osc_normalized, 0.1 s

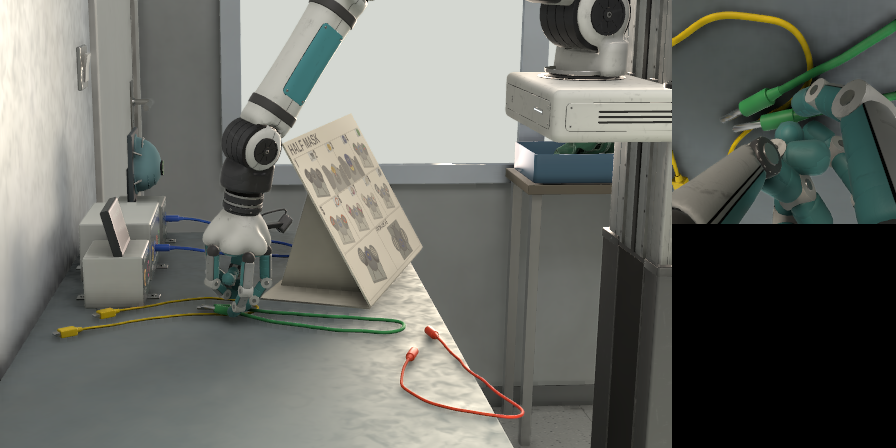R 655 190 24, 16 -8 -98, 19 98 -5, 25, tips 0 31 91, 21 -7 146, 13 18 147, 7 -4 126, 18 3 107. Base. Camera 616 1827 515, -8 -97 -22, -100 8 1

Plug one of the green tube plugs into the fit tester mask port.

[0.000, 0.000, 0.000, 0.000, 0.000, 0.000, 0.64, 0.000, 0.000, 0.000, 0.000, 0.000, 0.000, 0.000, 0.000, 0.000, 0.000, 0.000, 0.000, 0.000, 0.000, 0.000, 0.000, 0.000, 0.000]
